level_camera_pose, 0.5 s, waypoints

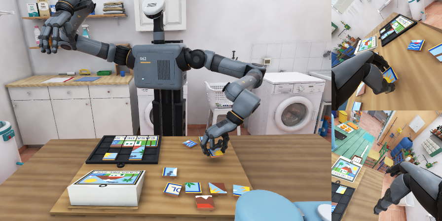R -380 44 839, 0 100 0, -30 0 -96, 96, tips 17 -13 122, 29 106 123, 6 107 125, -18 107 121. L 178 436 746, -1 100 1, 99 1 13, 46, tips 17 -15 123, 26 -78 125, 6 -77 125, -13 -40 63. Base. Camera 497, -1 34 94, 100 3 0
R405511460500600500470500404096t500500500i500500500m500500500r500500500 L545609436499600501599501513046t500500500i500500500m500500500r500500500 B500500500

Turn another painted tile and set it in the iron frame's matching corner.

R405511459500600500470500404096 L507607439498600499584503555031t500493499i500504499m500505499r500499495
